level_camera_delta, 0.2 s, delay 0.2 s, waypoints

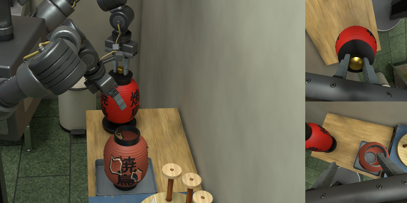R -77 820 1262, 39 87 30, 60 0 -80, 97. L -65 883 1548, 0 100 0, -92 0 40, 31. Camera 1137, 3 55 84, 100 -6 0

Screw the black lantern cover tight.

R500501500 L500504500500508500470
